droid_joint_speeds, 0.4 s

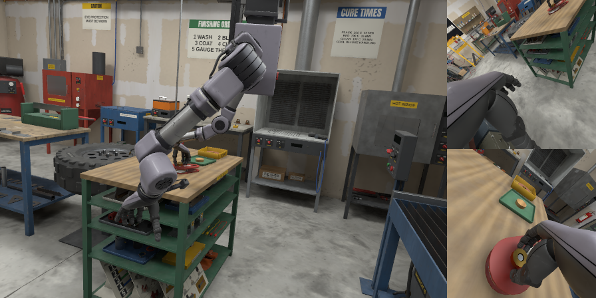R joints 16 0 57 -32 -91 122, 423 -374 54, 0 0 -100, -46 -89 0, 45, tips 14 17 124, 23 77 126, 5 76 125, -13 77 122, -34 77 110. L joints -45 76 86 135 -31 -89, 229 562 122, -6 0 -100, -78 63 4, 96, tips 15 20 118, 27 -113 120, 5 -115 121, -17 -114 117, -41 -110 98. Torso joints 700. Base. Camera -73 1274 536, 14 -97 -21, -98 -16 9

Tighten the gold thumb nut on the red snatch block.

[-0.68, 0.11, 0.81, -0.03, 1.19, -1.86, 0.53, 0.000, 0.000, 0.000, 0.000, 0.000, 0.000, 0.000, 0.000, 0.000, 0.000, 0.000, 0.000, 0.000, 0.000, 0.000, 0.00, 0.00, 0.00, -0.01, 0.00, 0.01, 0.00, 0.000, 0.000, 0.000, 0.000, 0.000, 0.000, 0.000, 0.000, 0.000, 0.000, 0.000, 0.000, 0.000, 0.000, 0.000, 0.000, 0.000, 0.000, 0.000]
